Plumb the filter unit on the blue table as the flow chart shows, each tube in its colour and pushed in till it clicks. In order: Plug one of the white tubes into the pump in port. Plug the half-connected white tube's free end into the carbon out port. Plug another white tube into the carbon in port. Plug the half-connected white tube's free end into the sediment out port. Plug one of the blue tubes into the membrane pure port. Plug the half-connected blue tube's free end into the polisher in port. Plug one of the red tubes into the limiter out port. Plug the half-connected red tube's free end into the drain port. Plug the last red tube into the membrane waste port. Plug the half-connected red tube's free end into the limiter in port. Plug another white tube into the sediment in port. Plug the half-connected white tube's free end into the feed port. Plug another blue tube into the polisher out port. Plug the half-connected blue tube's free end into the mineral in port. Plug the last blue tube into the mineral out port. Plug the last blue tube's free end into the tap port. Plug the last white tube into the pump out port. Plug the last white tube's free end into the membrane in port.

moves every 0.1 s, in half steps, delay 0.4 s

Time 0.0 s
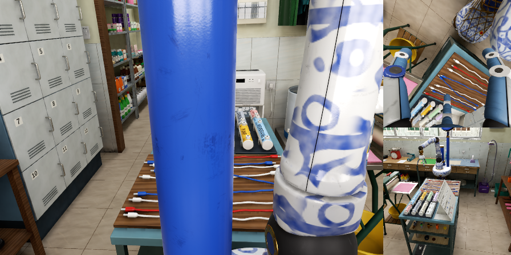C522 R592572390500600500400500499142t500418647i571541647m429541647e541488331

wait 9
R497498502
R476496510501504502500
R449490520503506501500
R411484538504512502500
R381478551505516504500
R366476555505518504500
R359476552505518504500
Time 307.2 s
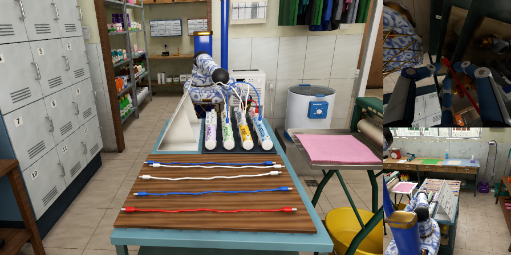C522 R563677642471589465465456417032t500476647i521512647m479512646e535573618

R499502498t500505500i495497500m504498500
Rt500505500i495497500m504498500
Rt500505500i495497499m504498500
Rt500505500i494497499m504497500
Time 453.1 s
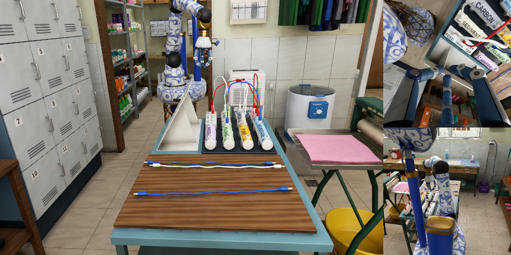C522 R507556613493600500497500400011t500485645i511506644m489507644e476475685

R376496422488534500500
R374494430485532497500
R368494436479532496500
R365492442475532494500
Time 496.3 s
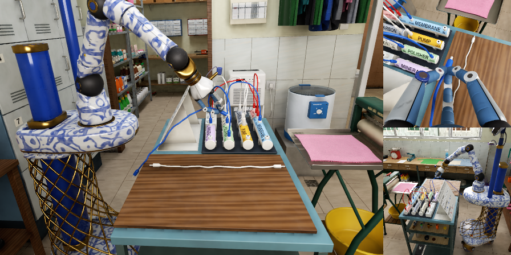C522 R518577495555580523481539410000t500492648i505504647m492507648e421484504

R405394477528508532500
R404396475529510534500
R403400476531512533500
R401402472534520534500
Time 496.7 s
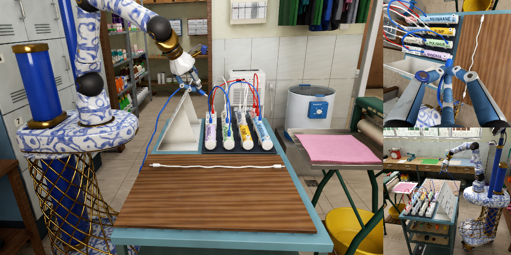C522 R497555493542583537464552423000t500492648i505504647m492507648e408477513

R405410472534524531500
R422432478530524524500
R446456483524518518500
R472478491515510510500
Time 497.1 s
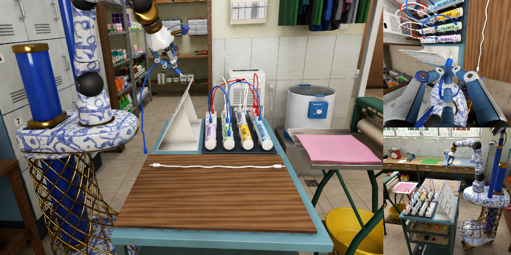C522 R477533489528582551446557438000t500492648i505504647m492507648e403476514

hold
hold
hold
hold
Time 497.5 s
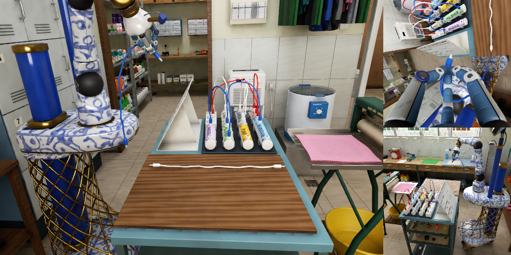C522 R463520485525575561429557459000t500492648i505503647m492507648e400475513

hold
R500500500
hold
hold
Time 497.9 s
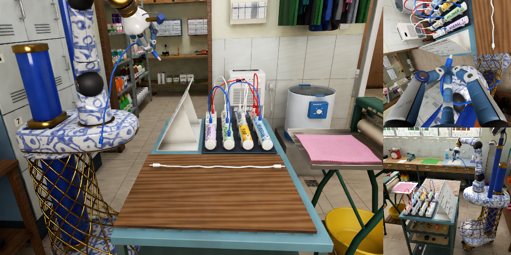C522 R462520485525574562429558460000t500492648i505503647m492507648e400476513

hold
hold
hold
hold
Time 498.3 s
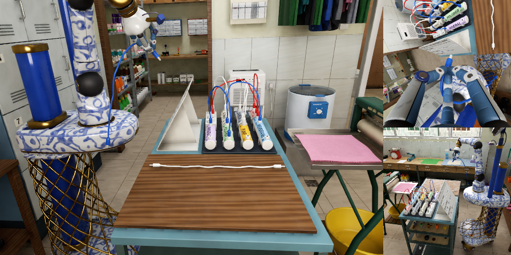C522 R462520485525574562429558460000t500492648i505503647m492507648e400476513

hold
B500501500
B500503500
B499505500
